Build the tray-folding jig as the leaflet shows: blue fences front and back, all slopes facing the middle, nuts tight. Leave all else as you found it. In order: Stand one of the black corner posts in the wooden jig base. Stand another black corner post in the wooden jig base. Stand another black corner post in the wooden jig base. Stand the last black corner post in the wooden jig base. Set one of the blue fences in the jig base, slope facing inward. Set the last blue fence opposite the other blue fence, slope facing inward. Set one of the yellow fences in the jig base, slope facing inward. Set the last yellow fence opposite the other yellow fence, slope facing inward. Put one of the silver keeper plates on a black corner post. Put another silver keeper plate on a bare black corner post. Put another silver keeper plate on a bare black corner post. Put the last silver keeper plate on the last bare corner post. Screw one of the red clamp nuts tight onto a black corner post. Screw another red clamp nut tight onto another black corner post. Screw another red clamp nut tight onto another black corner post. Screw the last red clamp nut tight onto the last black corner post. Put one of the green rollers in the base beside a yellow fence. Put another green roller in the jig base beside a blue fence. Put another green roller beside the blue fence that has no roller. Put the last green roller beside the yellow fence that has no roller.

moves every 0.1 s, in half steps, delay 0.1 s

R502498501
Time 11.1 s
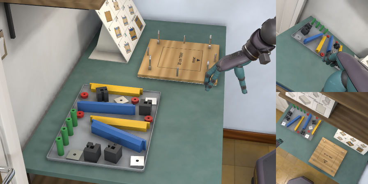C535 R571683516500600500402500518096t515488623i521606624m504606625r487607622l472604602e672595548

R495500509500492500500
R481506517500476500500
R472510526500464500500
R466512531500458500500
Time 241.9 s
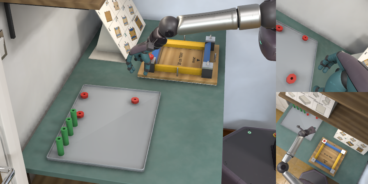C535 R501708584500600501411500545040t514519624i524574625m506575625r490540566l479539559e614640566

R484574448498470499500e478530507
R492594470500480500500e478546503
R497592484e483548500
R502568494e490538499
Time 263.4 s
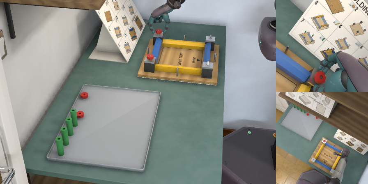C535 R526715689501600501400501506038t515521624i524574625m506573625r490540566l478539559e610597677

R501500503497364501500
R504502501497362501500
R504504501498362499500
R506504502498362499500e429602522
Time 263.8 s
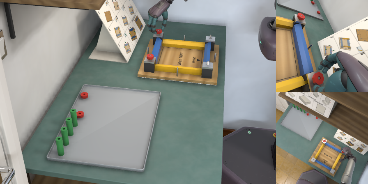C535 R525714689500600501425500434038t515521624i524574625m506573625r490540566l478539559e612609694

R504504499499362497500
R505504498499362496500
R505504498499390496500
R505502498499432496500
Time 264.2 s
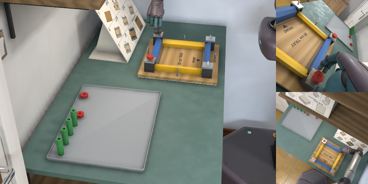C535 R525715690498600500495500400038t515521624i524574625m506573625r490540566l478539559e600625696

hold
hold
hold
hold
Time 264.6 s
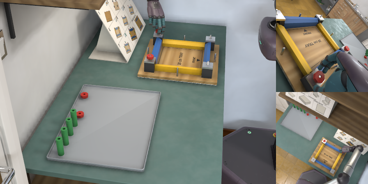C535 R525715690499600500525500403038t515521624i524574625m506573625r490540566l478539559e594631693

hold
R503500499
hold
R503500497
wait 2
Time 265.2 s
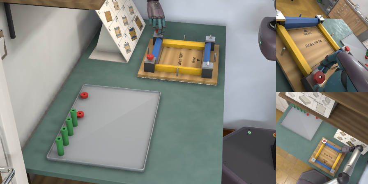C535 R525715689500600500525500403038t515521624i524574625m506573625r490540566l478539559e594632693

hold
R503502499t500504500i499495500m500495500
R502504501500502500500
Rt500504500i500495500m500495500
R502500501500504500500t500504500i500495500m500495500
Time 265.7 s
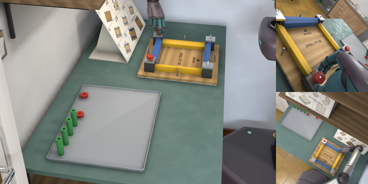C535 R526716689500600500524500403030t515524624i523569625m506569625r490540566l478539559e594632693

Ri500495500m500496500
R503498499500506500500t500503500i500498500m500499500
R503500499500526500500t501513497i499493498m500493497r500500499
R503500499500552500500t503528490i498487495m499486494r500500497l501500497
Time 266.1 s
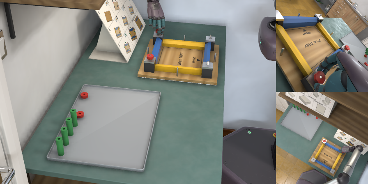C535 R526716689500600500521500402026t515525624i524567626m506567626r490540566l478539559e594631693

R504498499500586500500t504534486i498484494m499484492
R504498499500612500500t504531488i498485495m499486494r500500497
R504496499500628500500m499486494r500500497l501500498
R504496499499636502500t505528490r500500497l501500498
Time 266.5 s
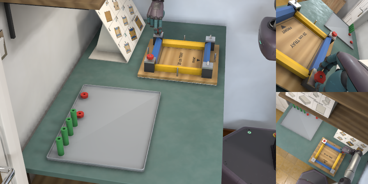C535 R526716689501600500472500404022t514528624i524565625m506565625r490540563l479539556e602623697

R505496498499638502500t505525491i498487496m500488495r500500497l500500498
R505498498500640500500t504522493i498488497m500490497r500500497l500500498
R503498497500640500500t504520494i498490497m500491497l500500498
R503498497500636500500t503518494m500492497r500501498l500501498
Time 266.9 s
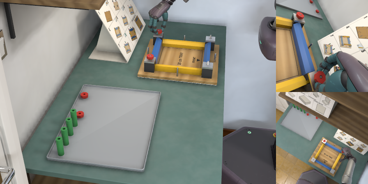C535 R526716689501600500412500453023t514528624i524565625m506565625r491540559l479540554e613608694

R504498495502622501500t503516496i499491498
R504500495502608501500t503515496i499492498m500493498r500501499l500501499
R504498495502590501500t503517496i499491498r499501499l500501499
R505500498502576501500t504517495m500492497
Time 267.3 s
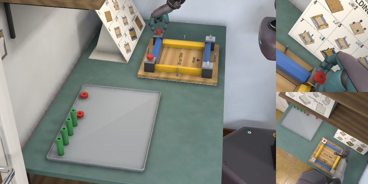C535 R526716689501600499402501521023t514527624i524566625m506565625r491541558l479541552e609597675

R503500497502566501500t504517495m500491497r499501499l500501499
R503500497500560500500r500501499
R503500497501558498500
R501500496501556498500t502518495i498489497r500502499e436588281
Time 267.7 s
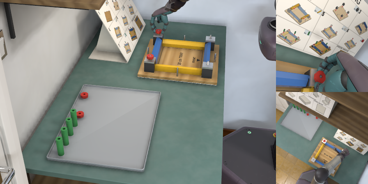C535 R526716689500600499418501557023t516528624i524567626m506565625r490542556l478542551e598596648

R501498496503558499500i498488497m500491497
R499498496503560499500i498488496
R499498496503572499500
R499498496503584499500
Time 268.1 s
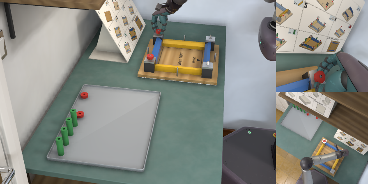C535 R526716689500600499442501582023t516528624i524566625m506565625r490543556l478542551e589612614

R499496496503600499500
R499496496503614499500
R499498497503626499500e463642504
R499498497501634498500
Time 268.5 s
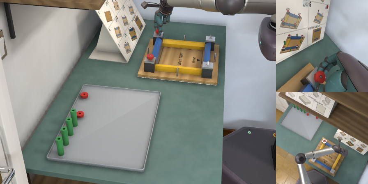C535 R526716689500600499497501600023t515528624i524566625m506565625r490543556l478542551e584640595

R499498497501636498500i499490497e446572589
R499498497501638498500
R500498500501638498500
R500498500499636497500t503517495e456514656
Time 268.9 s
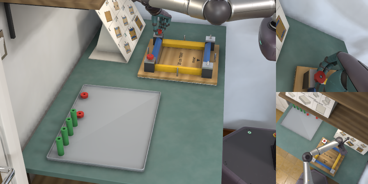C535 R526716689499600500569501572023t514528624i524566625m506565625r490543556l478542551e576655606

R502496501499602497500
R502496501499558497500
hold
hold
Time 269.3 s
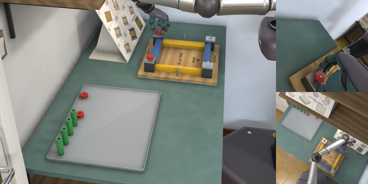C535 R526716689500600501596500528023t514528624i524566625m506565625r490543556l478542551e570657626

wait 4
R501496503
R501494503
hold
hold
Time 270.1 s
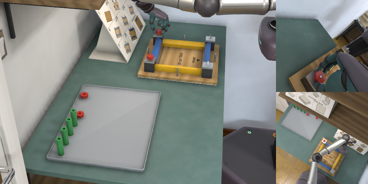C535 R526716689500600500597500525023t515528624i524566625m506565626r490543556l478542551e570656627

R501492503t502510498i499494499m500495498
R501490503499494502500t500502500i500499500m500499500
R501490503499474502500t500498500i500502500m500502500
R502492501500446500500t500496500i500504500m500503500
R502496501500412500500t500493499i500506499m500507499r500499501l500499501e525500398
R503500499500388500500t501494500i499506500m500507499r500499502
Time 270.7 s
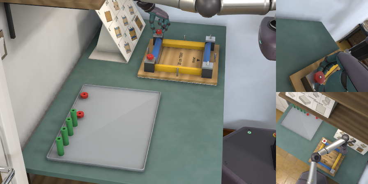C535 R525715689500600499593500537028t514525624i525569625m506568626r490543556l478542551e571655623

R504498499502372501500t501497500i499503500m500506499r500498506l501498505e549488365
R506496500502366501500m500501500r500499504l501499504
R506496500502362501500r500497504l500500504e557448397
R506498502504364501500r500499505l500499504
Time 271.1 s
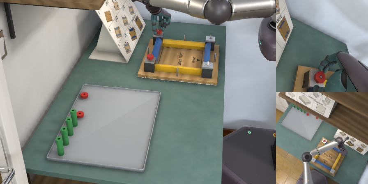C535 R525715689500600498548502588039t515520624i524574625m506575625r490541560l479540555e578653602

R508498503504372501500m500499500l501499504
R508498503504382501500l501499503
R506500502504398501500
R506500502502412501500r500500501e527336611
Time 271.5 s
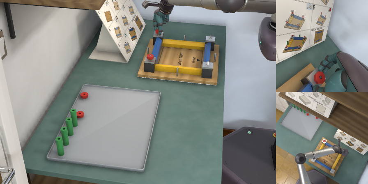C535 R526715689500600498474502597038t515520624i524574625m506574625r490540565l479539559e585635596

R504498501502426501500
R504496501501434503500
R502496501501440503500
R502494501501444503500
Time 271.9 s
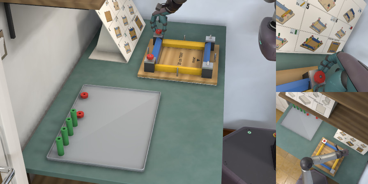C535 R526716689501600499436501577038t515520624i524574625m506574625r490540566l479539560e590609617

R500494500500444500500
R500492500500442500500
R500494500499438502500
R500494500499432502500
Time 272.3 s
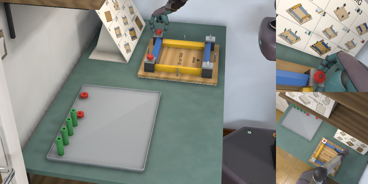C535 R526716689501600500413501548038t515520624i524574625m506574625r490540566l479539560e599596648

R499494502499414504500e561516659
R498494499499394502500
R497496501497376501500
R500498500497368501500
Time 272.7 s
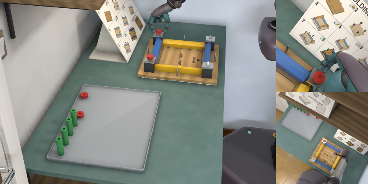C535 R526715689501600501400501504038t515520624i524574625m506574625r490540566l479539560e609596674

R504502501497364501500
R506504500498362499500
R506504500498362499500
R504504499499362497500
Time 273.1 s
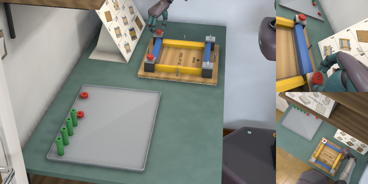C535 R525714690499600501420500440038t515520624i524573625m506574625r490540566l479539560e608607688

R506504500499362497500
R505502498499364496500
R505502498499394496500
R505502498499438496500
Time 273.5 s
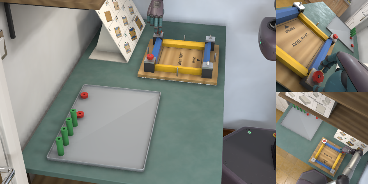C535 R525714690498600500497500400038t515520624i524573625m506574625r490540566l479539560e597623691

hold
R505502498501492498500
R503500497
hold
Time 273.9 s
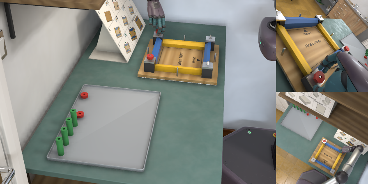C535 R526715690500600500524500403038t515520624i524573625m506574625r490540566l479539560e592629689

Rt500504500i500495500m500495500
R503502499500502500500
R503504499t500504500i500495500m500495500
Rt500504500i500495500m500495500
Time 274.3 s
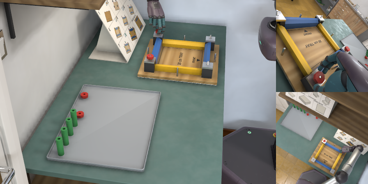C535 R526715690500600500525500403034t515522624i524571625m506571625r490540566l479539560e592629689

R503502499500502500500i500495500m500495500
R503500499500504500500t500504500i500499500m500500499
R502500501500510500500t500509498i499495499m500495498r500500499
R502500501500530500500t502524492i498488496m499489495r500500497l500500498
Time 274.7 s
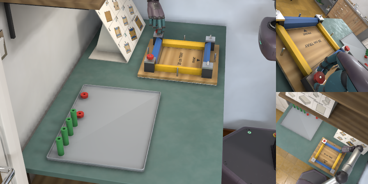C535 R526715689500600500523500403026t515525624i524567626m506567626r490540566l479539560e592629689

R502500501500558500500t504534486i498482494m499482493l501500497
R502498501500590500500t504531488m499484494r500500497
R503498499500614500500t503529489r500500497l501501497e564414505
R503498499500628500500t503528489i497485495r500500497
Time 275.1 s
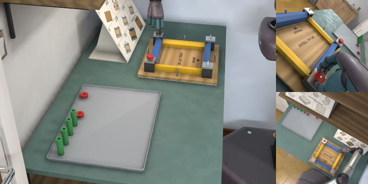C535 R526716690500600500495500400022t515528624i525565625m506566625r490540563l479539557e597624691

R503498499500634500500t502520493i497490497m500489496r500500497l500500498
R502498501502638501500t501515496i498493498m500493498r500500497l500500498
R502498501502638501500t501513496i499494498m500494498l500500498
R504498501502636501500r500501497l500501498
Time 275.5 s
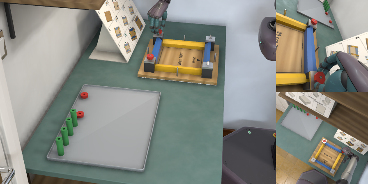C535 R526716689501600499428500431023t515527624i524565625m506565625r490540560l479539554e607608689

R504498501502632501500t502516496l500501498
R504498501502622501500t503518495i498492498m500492497
R504500501502606501500t504525492i498489497m500488496r499501499l500501499
R504500501502588501500i498488497r499502499
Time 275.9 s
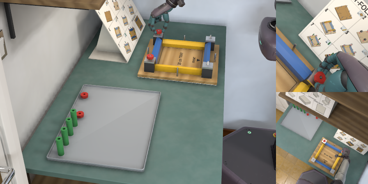C535 R526716689501600499400501502023t515527624i524565625m506566625r490541557l479541552e609597677

R503500499503572499500m499487495l500501499
R502500501503562499500t503522492
R502500501503556499500t502521493m499488495r500501500
R502500501503552499500t502520494i498488496m500489496
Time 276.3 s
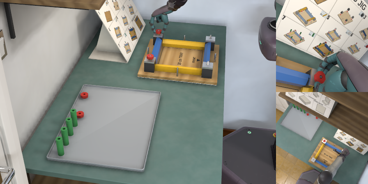C535 R526716689500600499412501547023t516528624i524566625m506566625r490542556l478542551e600595652

R502500501503552499500t501519494e440592295
R502500501503554499500i498489497
R502498501503560499500t501519494m499490497
R500498500501570498500
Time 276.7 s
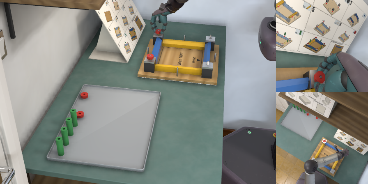C535 R526716689500600499431501573023t516528624i524566625m507566625r490543556l478542551e590607620

R500498500501584498500
R501498498501600496500t500518495i498490497m500491497
R501498498503614497500e472676452
R503498499503626499500t501515496i499492498m500493498
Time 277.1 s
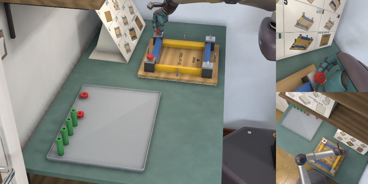C535 R526716689500600498471501596023t516527624i524565625m506566625r490543556l478542551e585634596

R502498501503632499500t502516495m500492497
R502498501500636500500m500491497e448570588
R502500501501638498500
R502500501500638500500
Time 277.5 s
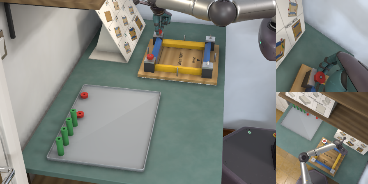C535 R525715689499600500543500590023t515528624i524565625m506566626r490543556l478542551e579654600

R502498501498630499500t503517495i498491497m499490496
R504498501498592499500
R504496501496550499500t503518495i498490497
Rt502520494i498490497m500490496
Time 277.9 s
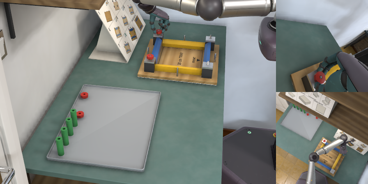C535 R525716689500600501592499538023t515528624i524565625m506566625r490543556l478542551e571657622

Rt501515496i498492498m500492498
R503498499t501516496
Rt502518495i498491498m500491497
R503496499t501509498i499495499m500495498
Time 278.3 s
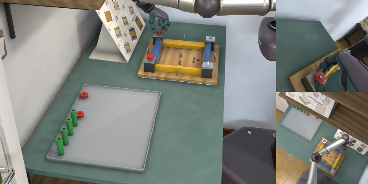C535 R526716689501600500595499530023t516527624i524565625m506566626r490543556l478542551e570657626

R503494499499498502500t500501500i501500500m500500499
R503494499499484502500t500498500i500502500m500502500
R503494499499458502500t500496500i500504500m500504500e509502450
R503496499499428502500t499494500i499507500m500507500r500499502l500499501
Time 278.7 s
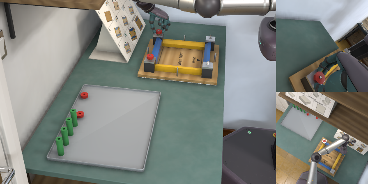C535 R526715689500600500595500532026t516525625i524567626m507567625r490543556l478542551e571656625

R502498501500398500500r500499504l501497503e533502387
R502498501502378501500t499497500l500499504
R504498501502368501500m500501500r500499506l500499503e554482375
R506496502502364501500r500499505l501500506
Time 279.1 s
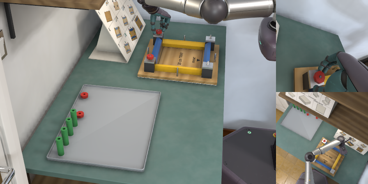C535 R525715689500600499567501575038t515520625i523573626m507574625r490542559l478540553e575656608

R506496502502362501500r500499505
R506498502504368501500r500500502e543392462
R506498502504382501500r500500502l500500501
R506498502504396501500
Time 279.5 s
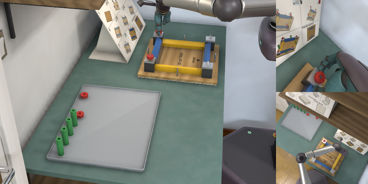C535 R525715689500600498494502600039t515520624i523574626m507574625r490541565l479539559e584644594

R505498504504410501500
R505498504501422503500
R504498501501432503500
R504496501501440503500
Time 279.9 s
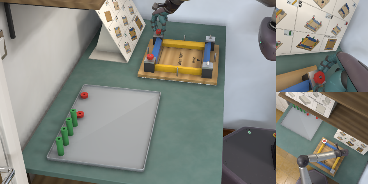C535 R526715689501600499442501581039t515520624i523574626m507574625r490541566l479539559e588617607

R502494501502442501500e549400676
R502494501502444501500
R500494500500442500500
R500494500499440502500
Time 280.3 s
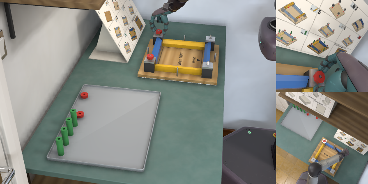C535 R526716689501600500418501557039t515520624i523574626m507574625r490541566l479539559e595599637

R500492500499430502500
R500492500499418502500e545504628
R498494499499398502500e523520597
R498498499499382502500
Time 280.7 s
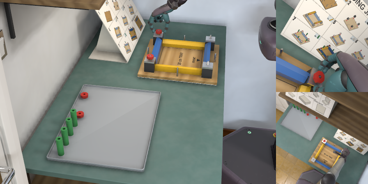C535 R526715689501600500404501528039t515520624i523574626m507574625r490541566l479539559e605595664

R502502501499370502500
R504502501498364499500e470564562
R506504500498362499500
R508504501499370497500
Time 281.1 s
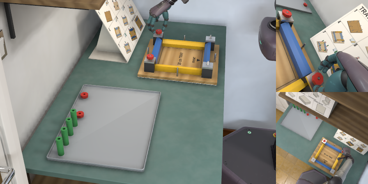C535 R525714690499600501412500452039t515520624i523574626m507574625r490541566l479539559e604601677

R508504501499410497500
hold
hold
hold
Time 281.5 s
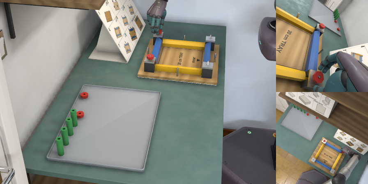C535 R526715690499600500453500412039t515520624i523574626m507574625r490541566l479539559e599611682

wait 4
R501500498
hold
hold
R503500499
hold
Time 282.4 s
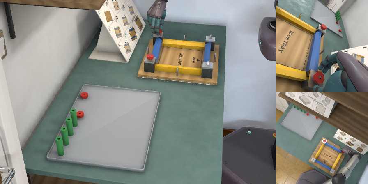C535 R526715690500600500454500411039t515520624i523574626m507574625r490541566l479539559e598612682

hold
Rt500502500i500497500m500499500
R503500499t500512500i500487500m500488500
R503502499t500512500m500488500
R503502499500502500500t500510500i500493500m500492500
Rt501508498i499494498m499497498
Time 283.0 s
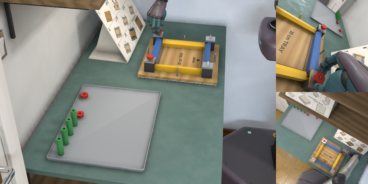C535 R526715689500600500454500411025t515526625i524566627m507566626r490541566l479539559e598612682

R502502501t502524492i498487495m499490495r500500497l500500498
R502502501500506500500t504536485i497480493m499484492
R502500501500528500500t504534486r500500497l501500497
R502500501500554500500t504536484i497479492m499483492r500500497
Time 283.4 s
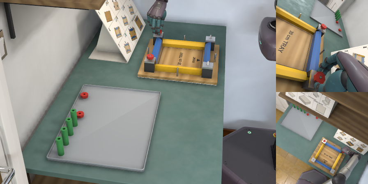C535 R526716689500600500453500412022t515527625i524565626m506565625r490541564l478539558e598612682

R501500498500586500500t504535485m499483493r500500497l501501498e527446471
R501500498500612500500t504534486i497480493r500500497l501501498
R501500498502630501500t503533486i497481493m500484493r500500497l500500498
R502500501502636501500t503532487i497483494m500486494l500500498
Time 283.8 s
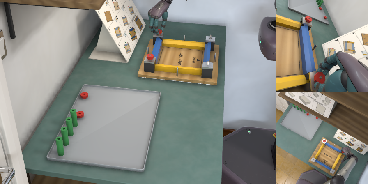C535 R526716689500600499421500439022t515527625i524564626m505564625r490540561l479540555e602604679

R504500499502632501500t503531488i498484495m500487495r500501497l500500498
R504500499500620500500t504529489i498486495m500488495l500501498
R506502500500600500500
R504502499501582498500t505527490r500501498l500501499
